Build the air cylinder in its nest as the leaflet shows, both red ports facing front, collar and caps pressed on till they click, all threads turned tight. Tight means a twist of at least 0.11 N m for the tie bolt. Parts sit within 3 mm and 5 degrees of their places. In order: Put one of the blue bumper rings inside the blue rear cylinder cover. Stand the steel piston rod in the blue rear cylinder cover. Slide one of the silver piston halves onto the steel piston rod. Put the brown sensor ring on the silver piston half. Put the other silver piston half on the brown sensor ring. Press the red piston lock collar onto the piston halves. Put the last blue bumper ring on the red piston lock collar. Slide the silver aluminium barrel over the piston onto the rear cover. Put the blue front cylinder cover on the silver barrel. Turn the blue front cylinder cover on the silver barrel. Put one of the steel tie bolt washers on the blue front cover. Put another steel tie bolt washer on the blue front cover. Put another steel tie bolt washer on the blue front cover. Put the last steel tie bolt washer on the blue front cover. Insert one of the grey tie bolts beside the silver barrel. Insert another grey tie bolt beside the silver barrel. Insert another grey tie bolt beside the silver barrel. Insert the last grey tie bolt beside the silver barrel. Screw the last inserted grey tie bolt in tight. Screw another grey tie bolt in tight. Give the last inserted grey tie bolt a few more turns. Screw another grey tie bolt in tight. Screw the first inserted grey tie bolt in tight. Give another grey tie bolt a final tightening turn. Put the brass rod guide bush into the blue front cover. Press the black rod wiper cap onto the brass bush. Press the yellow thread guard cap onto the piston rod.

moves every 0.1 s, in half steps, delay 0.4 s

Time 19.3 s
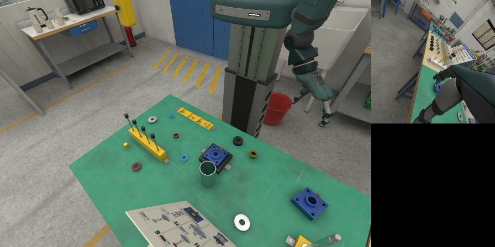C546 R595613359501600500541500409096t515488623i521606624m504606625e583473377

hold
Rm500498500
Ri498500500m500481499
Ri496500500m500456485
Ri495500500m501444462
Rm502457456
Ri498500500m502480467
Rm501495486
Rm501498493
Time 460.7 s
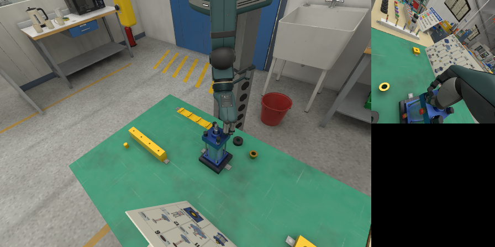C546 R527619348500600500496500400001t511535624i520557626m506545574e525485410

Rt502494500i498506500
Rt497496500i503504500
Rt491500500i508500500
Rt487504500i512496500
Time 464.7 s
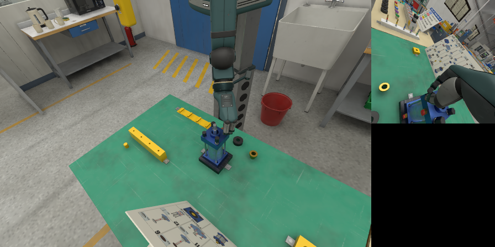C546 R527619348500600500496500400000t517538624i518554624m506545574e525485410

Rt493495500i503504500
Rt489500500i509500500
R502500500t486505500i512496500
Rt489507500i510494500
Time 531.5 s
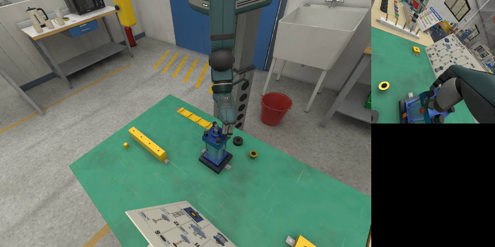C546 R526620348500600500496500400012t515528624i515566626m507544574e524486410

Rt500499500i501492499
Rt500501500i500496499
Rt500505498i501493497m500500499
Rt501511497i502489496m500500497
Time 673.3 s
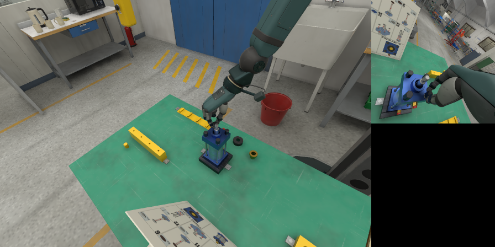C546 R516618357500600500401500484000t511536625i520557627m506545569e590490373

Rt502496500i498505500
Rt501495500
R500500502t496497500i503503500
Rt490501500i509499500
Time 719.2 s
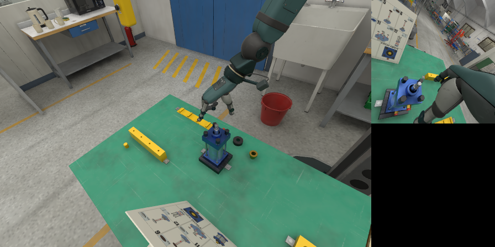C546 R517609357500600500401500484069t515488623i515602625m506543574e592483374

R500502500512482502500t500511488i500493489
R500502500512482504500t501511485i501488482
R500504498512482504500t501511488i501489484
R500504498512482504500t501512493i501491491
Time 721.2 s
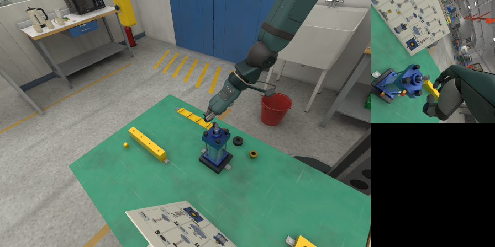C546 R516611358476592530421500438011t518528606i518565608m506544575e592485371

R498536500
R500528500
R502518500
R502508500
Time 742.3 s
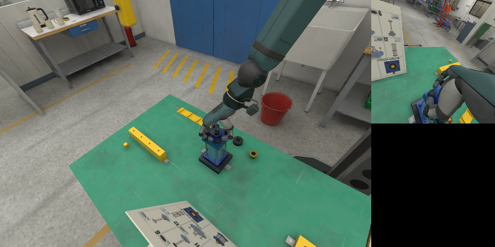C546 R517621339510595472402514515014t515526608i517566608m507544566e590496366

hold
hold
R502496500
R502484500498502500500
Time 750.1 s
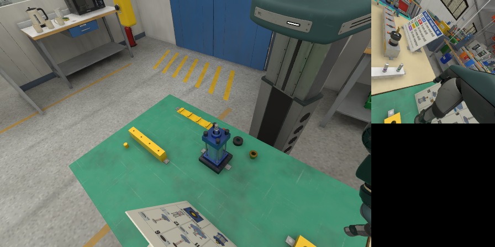C546 R569607257500600500489500401057t515497624i515595627m507543574e574482336

R487544602502506500500t500503500i500491500
R485542602500506500500t500502500i500496500
R485542602500508500500i500497500
R485544602502508500500i500496499
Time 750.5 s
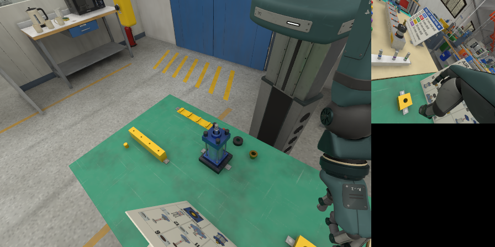C546 R566615276500600499486499401037t515512625i515586626m507543574e571480337

R485544602502510500500t501509499i501488498m500500498
R485542604500510500500t500501500i500500499m500501500
R485542604500512500500
R483544602500512500500i499506501
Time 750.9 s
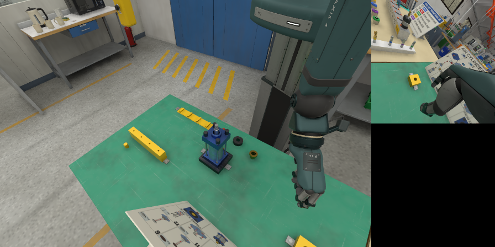C546 R563624298500600499481499402030t515515625i515578626m507543574e567484337

R479546596500514500500
R475546586502516500500
R475540570502516500500
R479532558500514500500
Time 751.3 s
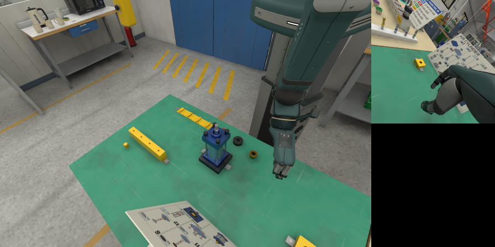C546 R560633320500600500473500404025t516519625i515574625m507544574e560494335

R495518554
R509506550500504500500
R510502532
hold
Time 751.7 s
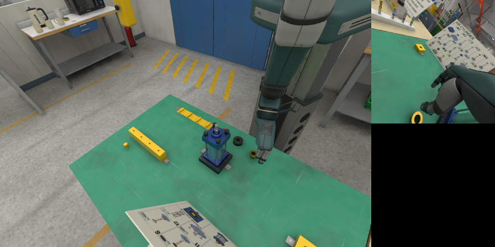C546 R555643338500600500462500407028t515517625i515577625m507544574e550508336

R498500502
hold
hold
R500500498
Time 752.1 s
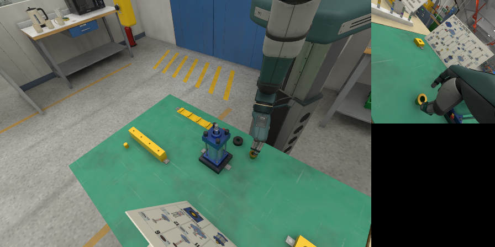C546 R556645347500600500458500409028t515517625i515577625m507544574e547515337

R492502482
R484502466
R482502458500498500500
R482506460
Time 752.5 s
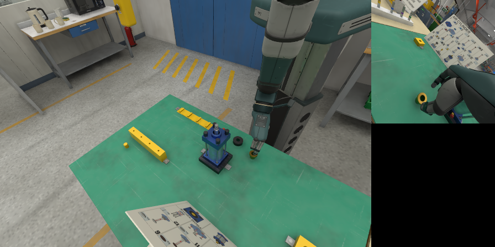C546 R555645348500600500458500409028t515517625i515577625m507544574e546515337

R484524476500500500500
R488542492500502500500
R494546500
R500540506
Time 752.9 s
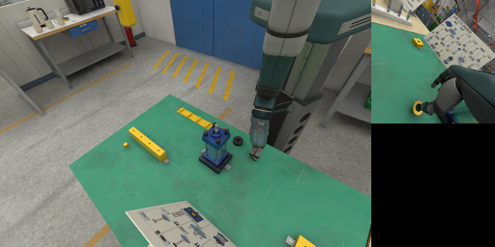C546 R553646341500600500459500409028t515517625i515577625m507544574e547512337

R504524512
R506510518500502500500t500499500
R508502520
R508500520
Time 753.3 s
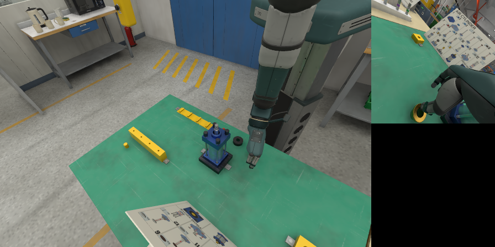C546 R551653338500600500458500409028t515517625i515577625m507544574e546518338

R510500520
R508500520
R508502520
R508502518t500498500
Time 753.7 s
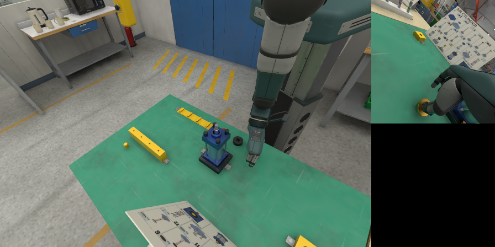C546 R552656342500600500457500410028t515517625i515577625m507544574e546522338

R506500512
hold
Rt500498500
hold
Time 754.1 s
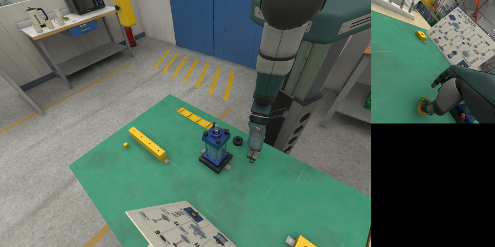C546 R553656346500600500457500410028t515518624i515577625m507544574e546524338

hold
hold
R500502500
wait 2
Ri500496500
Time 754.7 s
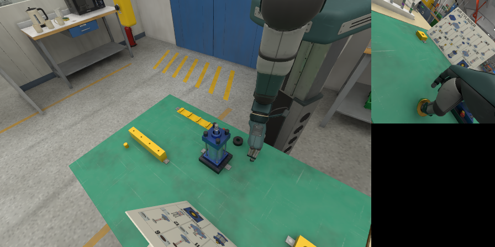C546 R554656347500600500457500410029t515516624i515577625m507544574e546525338

Rt500499500i500495500
Ri500495500
Ri500495500
Ri500495500
Ri500494500
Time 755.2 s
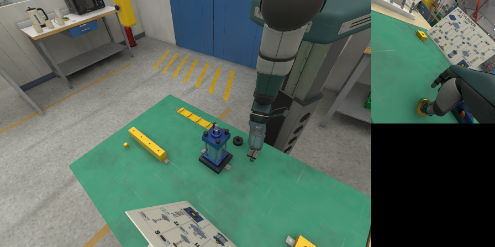C546 R554656347500600500457500410028t515516624i515575625m507544574e546525338

Ri500494500
Ri500494500
Ri500494500
Ri501494500
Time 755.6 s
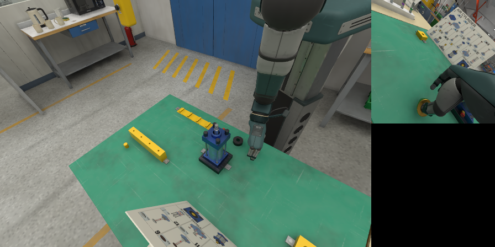C546 R554656347500600500457500410025t515516624i515569626m507544574e546525338

Ri501494500
Ri501494500
Ri501494500
Ri501494500
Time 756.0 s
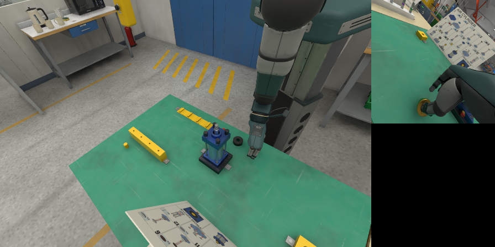C546 R554656347500600500457500410022t515516624i515563626m507544574e546525338

Rt500503500i500497499
Rt500507500i500495498m500500499
Rt500512499i501491496m500500497
Rt501513498i502492495
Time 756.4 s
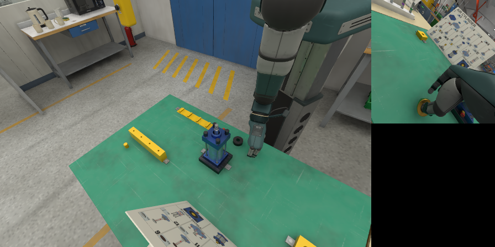C546 R554656347500600500457500410018t515517624i516556626m507544574e546525338

Rm500500497
Rt501513498i502491496m500500497
Ri501492497m500500497
Rm500500497
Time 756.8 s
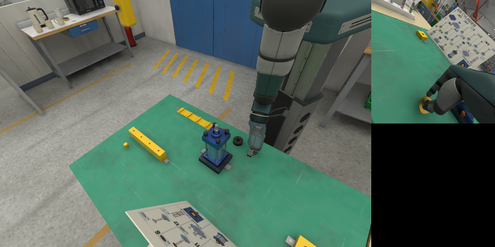C546 R554656347500600500457500410005t515524624i518544623m507544572e546525338

Rt501511498i502489495m500500497
Rt502513497i500492496m500500497
Rt503513497i500494497m500500497
Rt503511498i500495498
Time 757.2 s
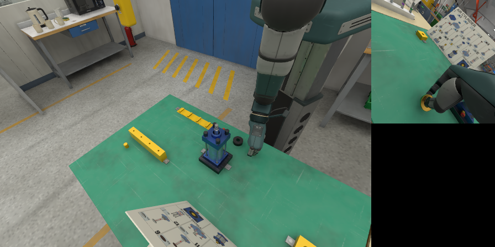C546 R554656347500600500457500410000t515529623i518544623m507544569e546525338

Rt501505499i500498499m499500500
Rt500499500i500501500m500500502
Rt500496500i499501500
Rt500494500i500503501
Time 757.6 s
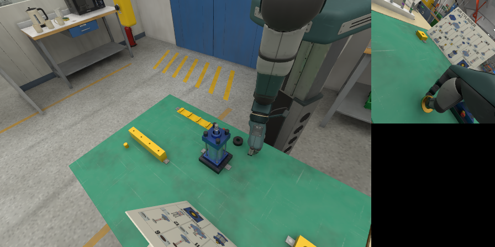C546 R554656347500600500457500410000t513529624i519540622m507544565e546525338

Rt501486500i499521503m500500503
Rt501477499i497533503m500499505
Rt502477499m500500505
R500500500t502481498i497518500m500500504
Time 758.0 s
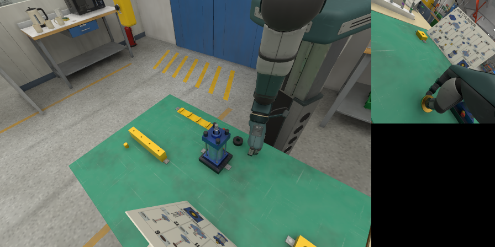C546 R554656347500600500457500410002t513527624i519543622m507544567e546525338

Rt502489499m500500503
hold
Rt502500500
Rt500503500
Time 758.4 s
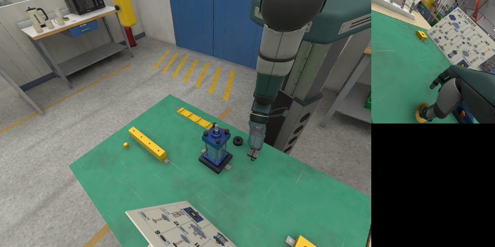C546 R554656347500600500457500410039t515504624i517573626m507544571e546525338

Rt500505501
Rt499506501
Rt500506501
Rt501505500
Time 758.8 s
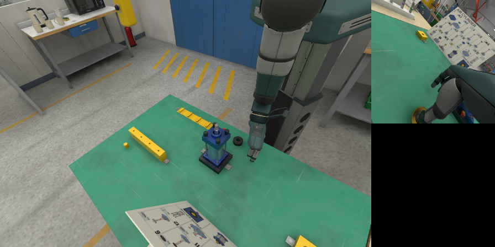C546 R554656347500600500457500410047t517498623i515577625m507543574e546525338

Rt500505500
hold
Rt499503500
hold
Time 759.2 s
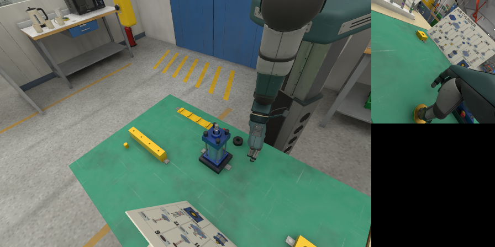C546 R554656347500600500457500410041t516504624i515577625m507543574e546525338

hold
Rt499502501
Rt499501501
hold
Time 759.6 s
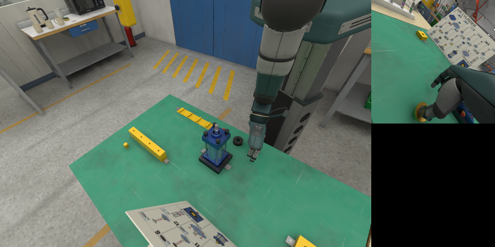C546 R554656347500600500457500410037t516508624i515577625m507543574e546525338

hold
hold
hold
Rt500500499
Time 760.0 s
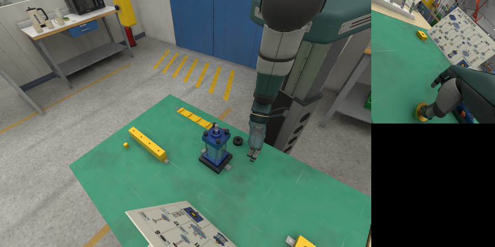C546 R554656347500600500457500410036t515509625i515577625m507543574e546525338

hold
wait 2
Rt501499500
hold
hold
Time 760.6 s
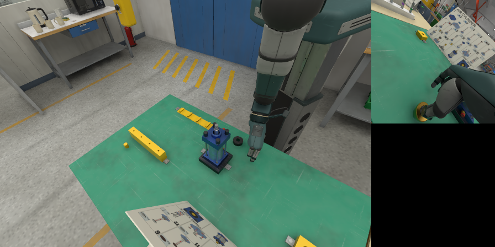C546 R554656347500600500457500410036t515509624i515577625m507543574e546525338

Rt500499501
hold
Rt500499501
hold
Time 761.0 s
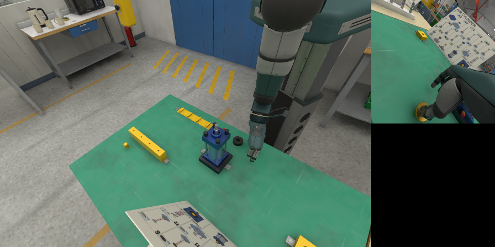C546 R554656347500600500457500410037t515508624i515577625m507543574e546525338

hold
hold
hold
hold
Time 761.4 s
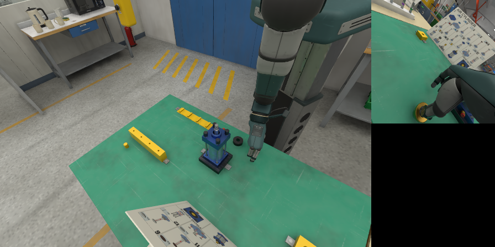C546 R554656347500600500457500410037t515508625i515577625m507543574e546525338

hold
hold
Rt501500499
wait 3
Rt500499500
hold
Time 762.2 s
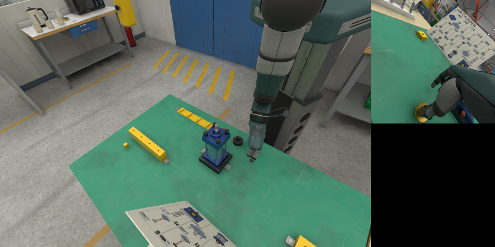C546 R554656347500600500457500410037t515508625i515577625m507543574e546525338

hold
R492500486
R486498470
R484498464t500501500
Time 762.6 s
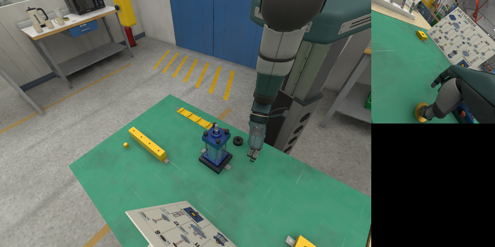C546 R554656347500600500457500410037t516508624i515577625m507543574e546525338

R486494466
R488480476
R494462488t499502500
R500452508
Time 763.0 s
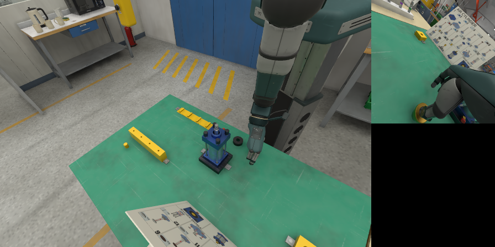C546 R552656343500600500457500410039t515506624i515577625m507543574e546523338

R508454526t500503500
R516470542500502500500t500506500
R519488548t501508500
R514498532t500506500
